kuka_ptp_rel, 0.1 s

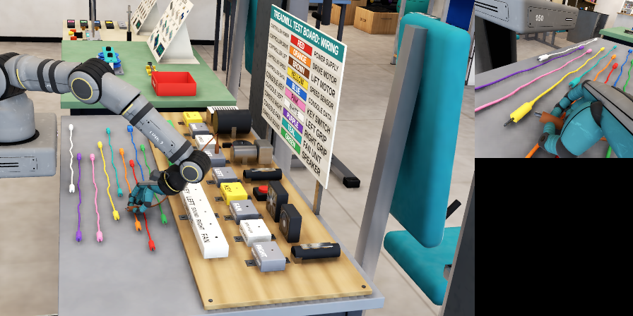R joints 39 76 13 56 -7 98 -122, 356 -206 808, -54 -16 -83, -27 96 0, 1, tips 15 28 90, 16 47 91, 6 37 54. Torso joints 578. Base. Camera 219 -1596 1542, 26 89 -38, 97 -25 7

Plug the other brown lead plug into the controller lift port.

PTP_REL {A1 0.14, A2 -1.32, A3 0.12, A4 0.93, A5 0.12, A6 0.40, A7 0.11}
GRIP(0.0)
SET_index({index_x 0.3, index_y -1.2, index_z -0.9})
SET_middle({middle_x 0.0, middle_y 0.9, middle_z -0.7})
